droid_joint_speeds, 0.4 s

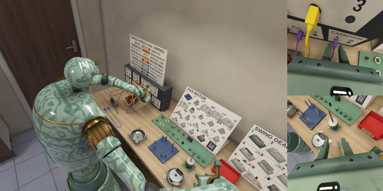R joints 20 61 24 65 135 -129 -32, 422 -590 142, 37 53 -76, 81 -58 -1, 40. L joints 80 20 -88 82 57 -79 96, 653 76 75, 65 -1 -76, 0 -100 2, 22. Torso joints 308. Base. Camera -72 -697 932, 51 61 -60, 79 -62 4

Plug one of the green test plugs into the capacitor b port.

[0.07, -0.31, 0.10, -0.28, -0.44, 0.07, -0.43, 0.80, 0.30, 0.29, 0.08, 0.75, 0.79, -0.71, 0.38, 0.80, -0.002, 0.000, 0.000, 0.000]
